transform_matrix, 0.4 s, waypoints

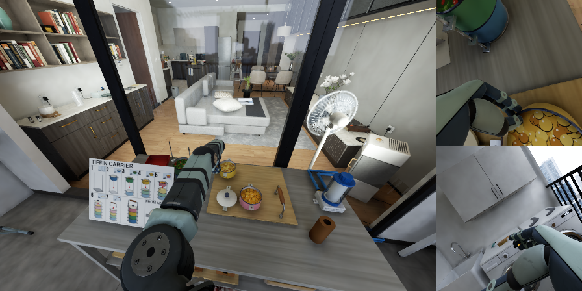R 301 -587 340, 98 20 -6, 21 -97 10, 81, tips 13 -10 103, 18 89 104, 3 90 105, -11 90 102. L 477 631 54, 56 -9 -82, 81 -12 57, 2, tips 12 -30 104, 21 -43 106, 5 -46 105, -9 -34 51. Base. Head 56 34. Camera 101 74 700, 46 69 -56, 83 -56 0
right matrix: 0.044 0.206 0.978 0.301 0.106 -0.974 0.201 -0.587 0.993 0.095 -0.064 0.340; gripper: 0.081; thumb: 0.013 -0.010 0.103; index: 0.018 0.089 0.104; middle: 0.003 0.090 0.105; ring: -0.011 0.090 0.102
left matrix: 0.147 0.812 0.565 0.477 0.989 -0.118 -0.088 0.631 -0.005 0.571 -0.821 0.054; gripper: 0.002; thumb: 0.012 -0.030 0.104; index: 0.021 -0.043 0.106; middle: 0.005 -0.046 0.105; ring: -0.009 -0.034 0.051
base: 0.000 0.000 0.000
head: 0.982 0.597

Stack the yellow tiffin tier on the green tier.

right matrix: 0.043 0.206 0.978 0.301 0.108 -0.974 0.201 -0.587 0.993 0.097 -0.064 0.340
left matrix: 0.147 0.809 0.569 0.478 0.989 -0.118 -0.088 0.632 -0.005 0.576 -0.818 0.077; gripper: 0.000; thumb: 0.014 -0.042 0.100; index: 0.019 -0.037 0.103; middle: 0.005 -0.041 0.102; ring: -0.009 -0.034 0.049
